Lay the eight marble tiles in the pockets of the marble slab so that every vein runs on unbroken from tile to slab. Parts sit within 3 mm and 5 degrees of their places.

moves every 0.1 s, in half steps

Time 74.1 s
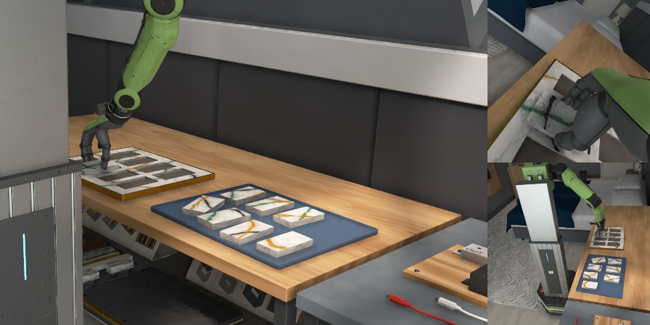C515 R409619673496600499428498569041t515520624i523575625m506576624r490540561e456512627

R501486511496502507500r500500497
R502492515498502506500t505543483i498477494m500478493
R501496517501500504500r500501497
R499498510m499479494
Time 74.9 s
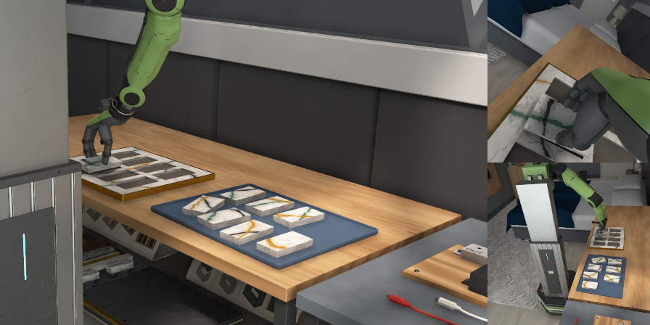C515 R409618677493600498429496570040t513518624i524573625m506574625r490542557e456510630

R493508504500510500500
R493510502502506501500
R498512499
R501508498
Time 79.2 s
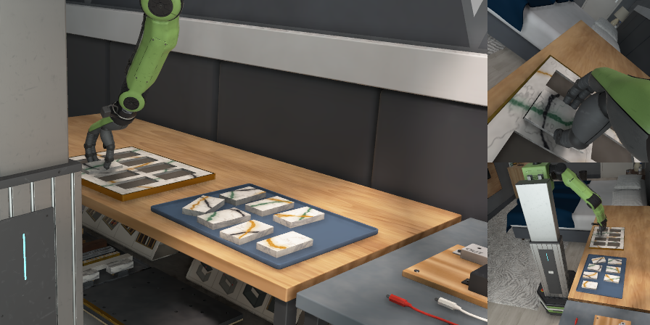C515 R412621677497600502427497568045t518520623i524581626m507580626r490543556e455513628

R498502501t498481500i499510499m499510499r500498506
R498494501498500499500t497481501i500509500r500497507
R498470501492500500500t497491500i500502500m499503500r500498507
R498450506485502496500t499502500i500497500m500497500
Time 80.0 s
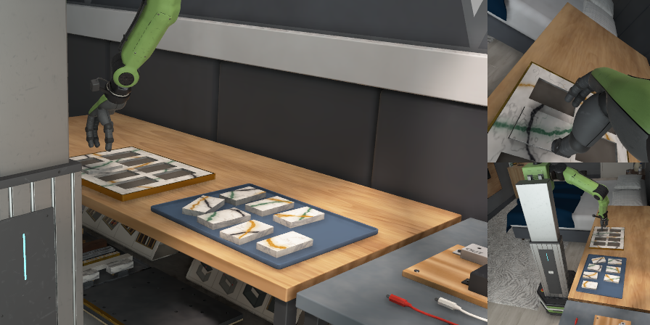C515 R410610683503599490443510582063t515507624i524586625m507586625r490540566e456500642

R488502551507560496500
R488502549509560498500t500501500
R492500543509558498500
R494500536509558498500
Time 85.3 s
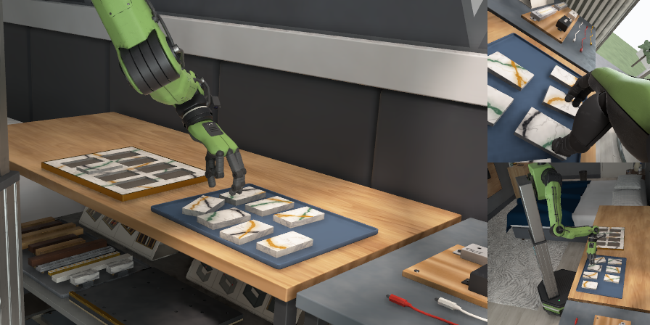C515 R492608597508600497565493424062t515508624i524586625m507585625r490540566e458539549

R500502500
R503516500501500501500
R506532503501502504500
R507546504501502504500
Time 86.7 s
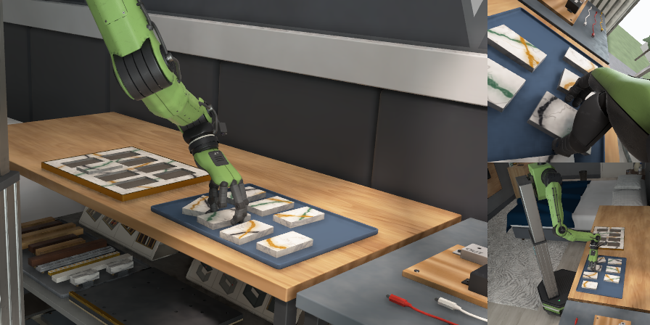C515 R493624598501600500565499424062t515508624i524586625m507585625r490540566e454543555

Rt500506500i500494500m500495500
Ri500494500m500495500
Rt499500500i500495500m500495500
Ri500500501m500495500
Rt500508500i500496500m500497500
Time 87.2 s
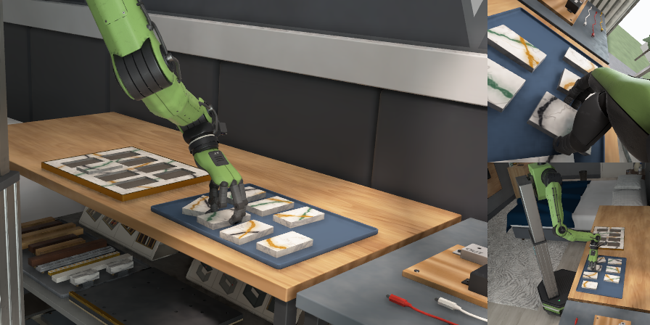C515 R494624597501600500564499424054t515510624i524580626m507579625r490540566e454543555

Rt502527496i499489499m499491498r500500498
Rt504542489i498480496m499483495r500500497
R500496500t504544486i498479495m499480493
R500476500497500497500t504545485i498476495m499478493r500500497
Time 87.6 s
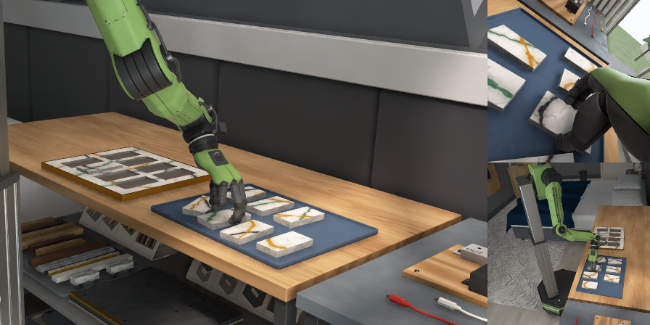C515 R493623597502600499565498424049t515515624i523579625m506579625r490540563e454543555

R498454507497502494500r500500497
R495442532500508494500
R493438562501514496500m500478493r500500497
R490444588501518499500
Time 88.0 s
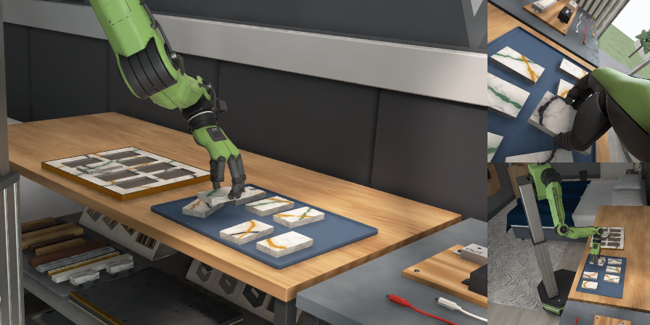C515 R493611606505600499559496419049t515515624i523579625m506579625r490540559e456543558

R484456596501522504500
R482472596503520509500r500501498
R480486589506516509500
R482492568504512507500
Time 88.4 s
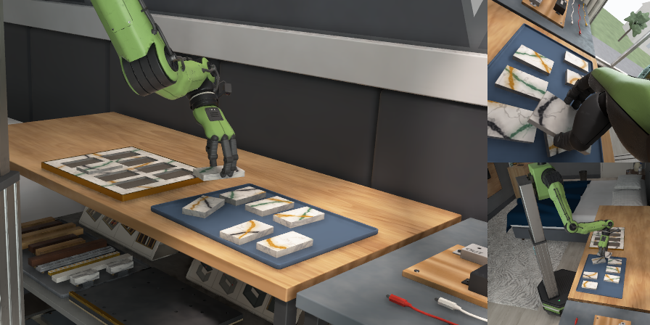C515 R489606626500600501547501412049t515515624i523579625m506579625r490541557e454545577

R487492544503506506500r500501499
R493496521
hold
R499498501r500501499
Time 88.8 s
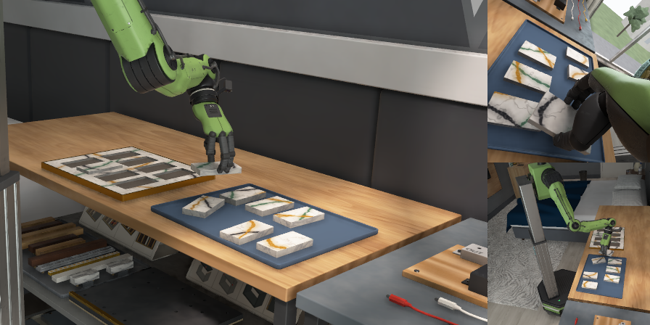C515 R487606630498600502546503411049t515515624i523579625m506579625r490542557e453545583

R499498501
hold
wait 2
R499500501500502500500
hold
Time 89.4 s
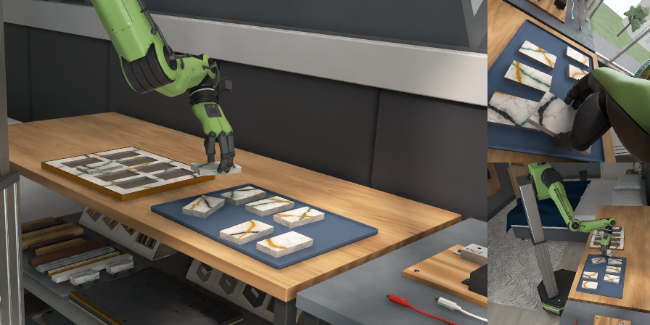C515 R487606631498600502545503411049t515515624i523579625m506579625r490543556e453545584

R499498501500500500500
hold
hold
B500500504
B501500516
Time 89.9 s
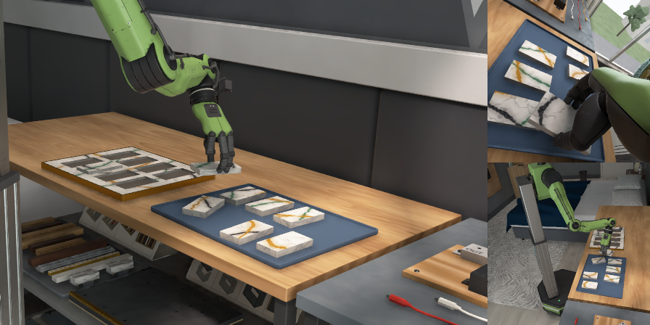C515 R487606631498600502545503411049t515515624i523579625m506579625r490543556e453545584

B503500534
R497498503 B504500550
R497498505 B505500561
B505500566
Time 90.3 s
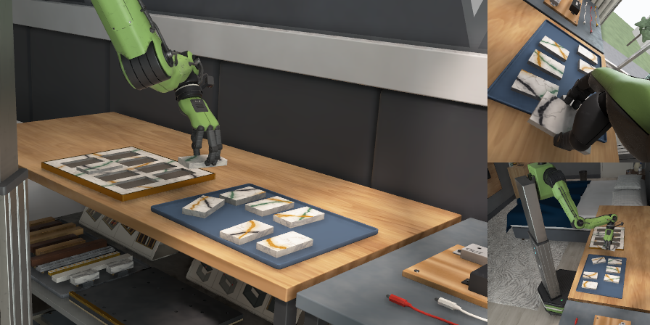C515 R477606648497600502557503418049t515515624i523579625m506579625r490543556e449545596

B505500565
B505500557
B504500545
B502500528
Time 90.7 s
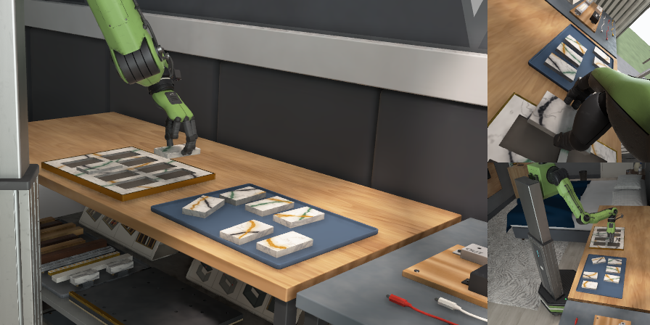C515 R461605667497600501570503429049t515515624i523579625m506579625r490543556e443545611

B501500511
R501498497
R501500497
hold
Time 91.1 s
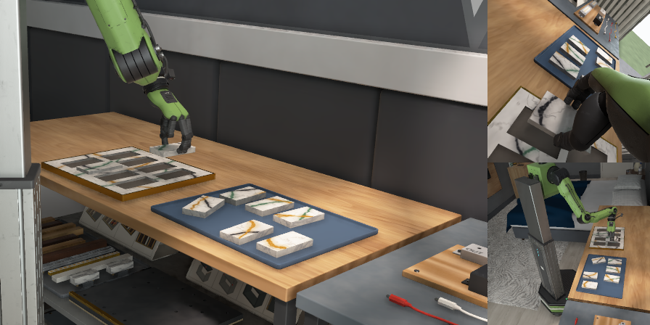C515 R459606668497600501572503430049t515515624i523579625m506579625r490543556e442545613

hold
R498500501
R499514507501500502500
R499532516501500506500
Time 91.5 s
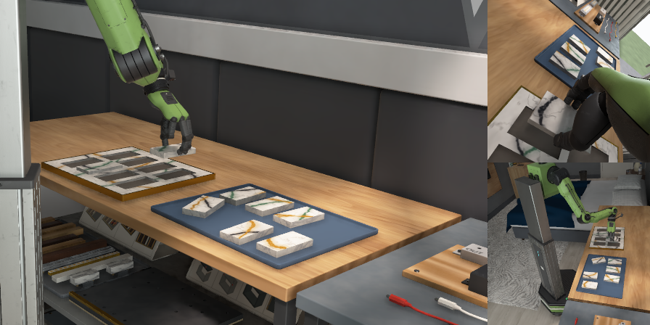C515 R459607669497600502572503430049t515515624i523579625m506579625r490543556e441545613

R498540519501498506500
R497540517501498506500
R498534510
R500524504502500504500
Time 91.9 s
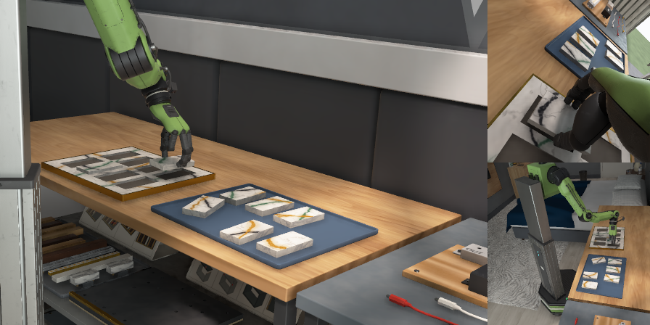C515 R459616672492600502572507431049t515515624i524579625m506579625r490543556e438544618

R500512500
hold
R498498501
hold
R500500500
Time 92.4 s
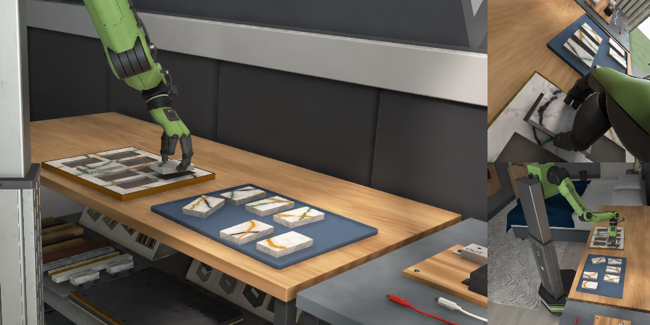C515 R459618672491600502572508431049t515515624i524579625m506579625r490543556e438544619

R500506500
R499510503
R499512503503500501500
R500510500
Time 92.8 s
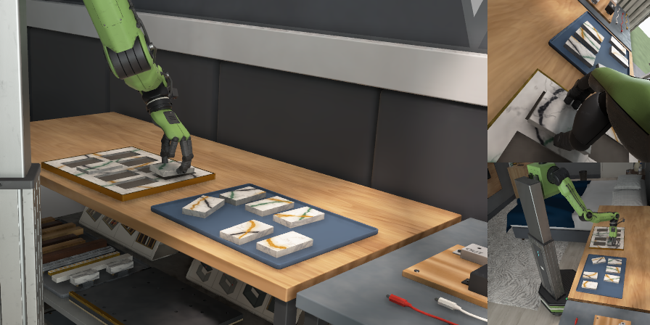C515 R459620673491600503572509431049t515515624i524579625m506579625r490543556e437544620

R501506497500500500500
R504502498
R506500499
R509498500
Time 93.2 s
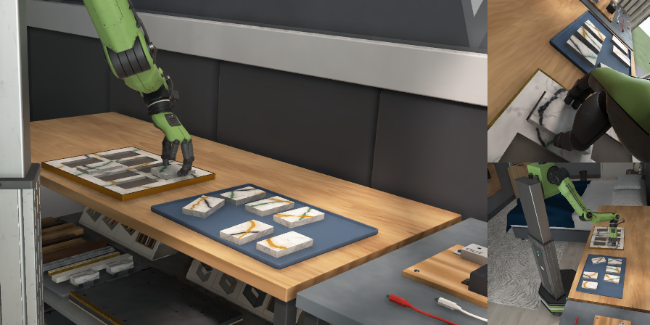C515 R460621672491600503572509431049t515515624i524579625m506579625r490543556e438544620

R509498500499500498500
R510498502
R508500503
R506500504
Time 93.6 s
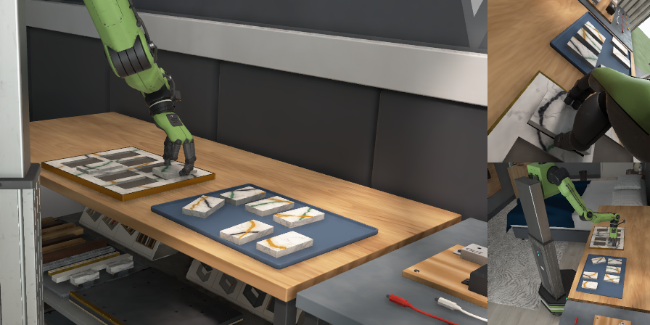C515 R461621673491600502572508431049t514514624i523579625m506579625r490543556e438544621

R505500502
R504502500
hold
hold
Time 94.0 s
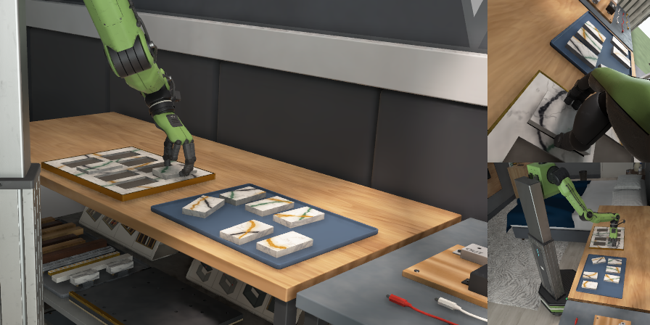C515 R461621673491600502572508431049t514514624i523579625m506579625r490543556e438544621

R504500500
hold
Rt503535491i499482497m500483496
R504500498t501512499i500494500m500494499
R505500497t500499500i500501500m500501500
Rt500498500i500502500m500502500
R504500498t500498500i500504500m500504500
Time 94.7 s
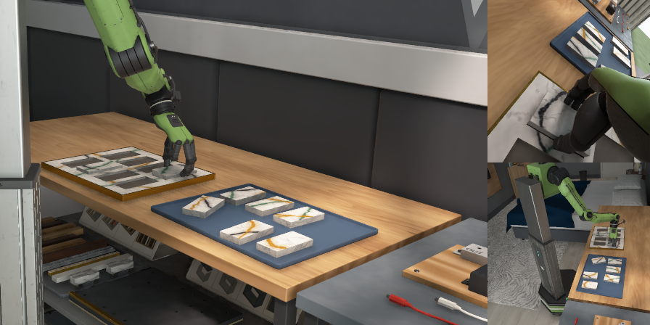C515 R461621672491600503572508431054t514510625i523579626m506579625r490543556e438544621

R498500501500500500500t501498500i500505500m500505500
R493500503t501494500i500507500m500507500r500498504
R493498503t501496500i500507500m500503500r500499505
R496492502t500499500i500506500r500499505
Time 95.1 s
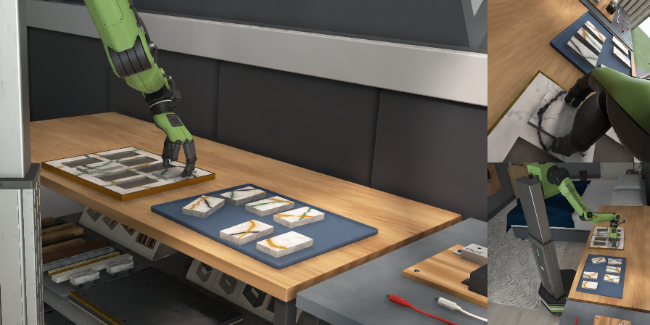C515 R461621673491600503572508431065t515506625i523587626m506586625r490541559e438544621

R498474501499500498500i500501500r500499506
R502454495497500495500t500502500i500497500r500499505
R519452469498494490500r500499504
R537464438500490487500
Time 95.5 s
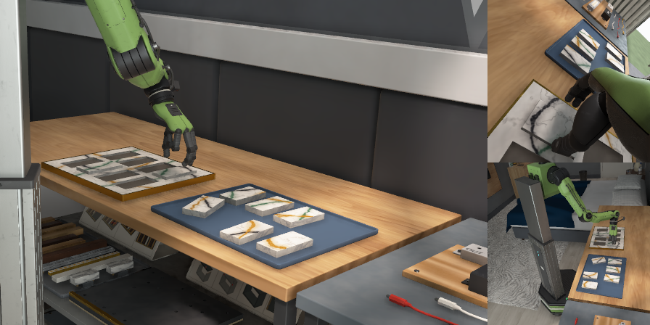C515 R462613670495600502573505432063t515508625i523586626m506585625r490540565e441544616

R551482416501484484500
R556496407500480487500
R550500404499478487500
R539496400499476489500
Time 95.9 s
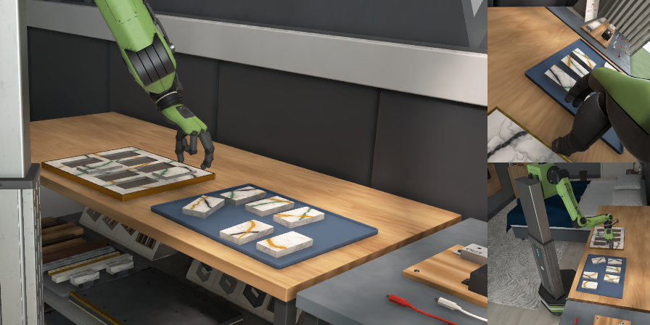C515 R474611651505600502582497443062t515508625i523586626m506585625r490540566e453543594

R524494400497476493500
R513494405494478496500
R506494429495482498500
R504494452497486499500
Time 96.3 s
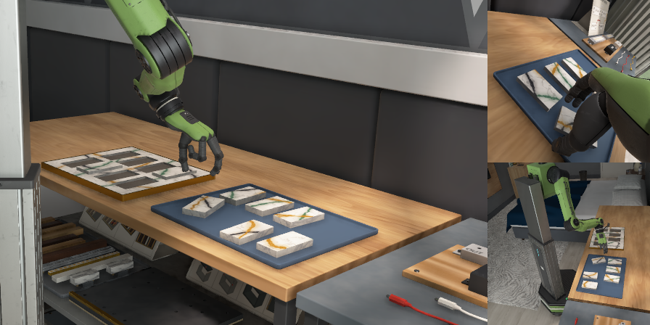C515 R478609632509600501590493457062t515508625i523586626m506585625r490540566e461535575

R501496478
hold
hold
B499500500
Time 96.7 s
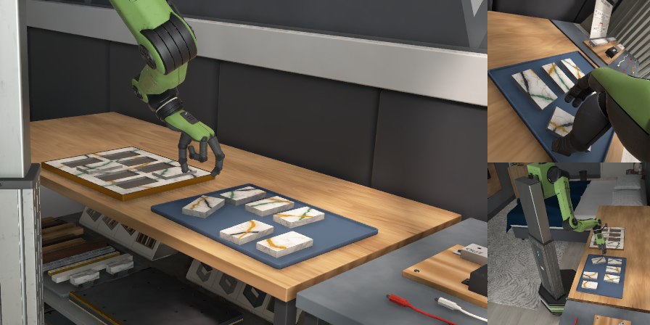C515 R478609629509600501591492460062t515508625i523586626m506585625r490540566e463533572

B490500501
R499500498 B475500503
R499498494500500500500 B463500503
B459500503
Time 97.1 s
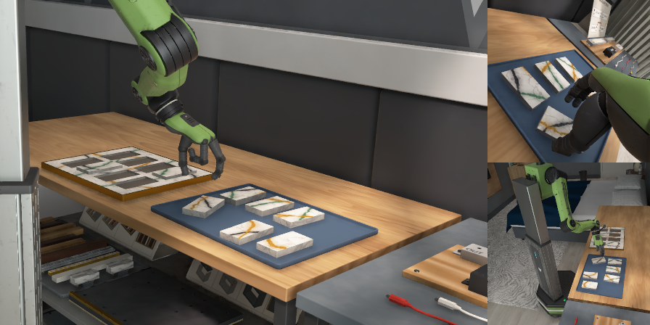C515 R479609621509600500592492460062t515508625i523586626m506585625r490540566e464534564

B465500503
B480500502
hold
hold
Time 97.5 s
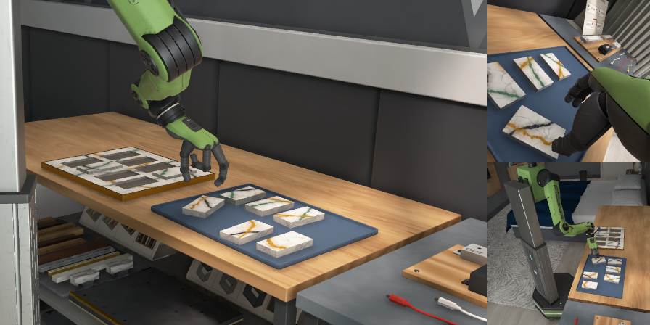C515 R480608610508600501592493461062t515508625i523586626m506585625r490540566e466534554

hold
hold
hold
hold
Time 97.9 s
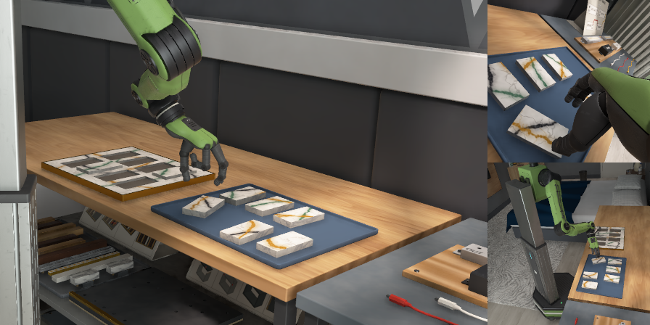C515 R480608611509600501592492461062t515508625i523586626m506585625r490540566e466534555

hold
R500504504t500498500i500502500m500502500
R502516508499500503500t500497500i500503500m500503500
R503530512500500504500
